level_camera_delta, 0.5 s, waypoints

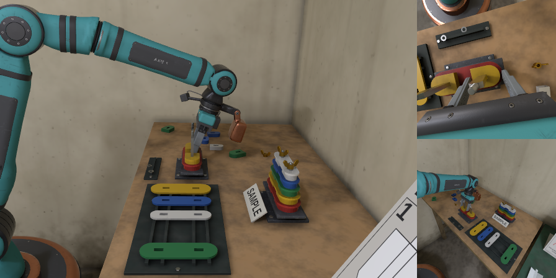R -32 401 1087, -33 94 -2, -4 0 100, 67. Camera 465, 1 33 94, 100 -3 0

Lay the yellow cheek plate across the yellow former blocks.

R498406484500500494500
